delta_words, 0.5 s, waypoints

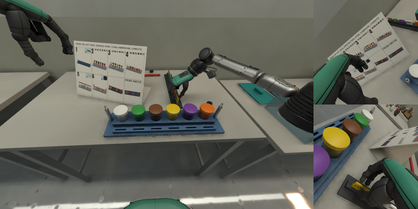R 113 355 434, 0 100 0, -100 0 -8, 15, tips 15 32 124, 24 62 126, 6 62 125, -10 40 66, -22 39 60. L -286 104 308, -1 100 0, -23 0 -97, 70, tips 14 -4 124, 23 -89 125, 6 -89 125, -10 -40 66, -21 -39 60. Base. Head -2 34. Camera 413, 0 69 72, 100 -1 0

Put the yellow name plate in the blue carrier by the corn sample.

R down 2 near 1 close 15t500508500i500490500m500490500r500500500l501499500 L right 0 tipleft 1 open 1t500501500i500500500m500500500r500500499l500500500 B500500500 E501499
